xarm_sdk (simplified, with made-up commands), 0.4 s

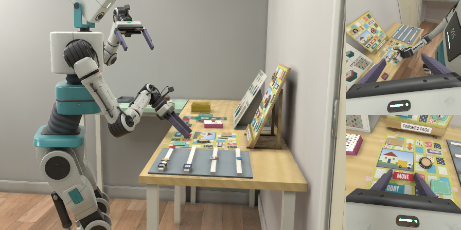R 512 -56 819, 67 -22 -71, -31 -95 0, 78. L 316 153 1198, 27 -71 -65, -94 -33 -2, 128. Base. Camera 110 -1852 1236, 18 97 -18, 98 -18 0
right.set_servo_cartesian([511.9, -55.6, 818.6, -180.0, -44.9, -18.2])
right.set_gripper_position(516)
left.set_servo_cartesian([316.0, 153.1, 1198.3, -177.8, -49.1, -72.2])
left.set_gripper_position(850)
base.move(0.0, 0.0, 0.0)

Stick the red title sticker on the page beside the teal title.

right.set_servo_cartesian([511.8, -55.8, 836.6, -180.0, -44.6, -18.2])
right.set_gripper_position(251)
left.set_servo_cartesian([316.1, 153.1, 1198.3, -177.9, -49.1, -72.2])
base.move(-0.1, 0.0, 0.0)
